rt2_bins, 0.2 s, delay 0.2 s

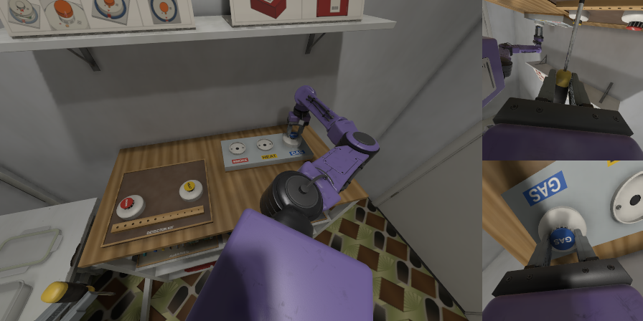R 146 -781 99, 0 0 -100, 90 43 0, 45. L 396 80 194, 0 -100 -6, 100 0 0, 28. Base. Head -62 49. Camera 86 -71 647, 30 -58 -76, -89 -46 0

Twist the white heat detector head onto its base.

0 128 128 130 128 128 128 66 128 128 128 128 128 128 205 128 128 128 128 128
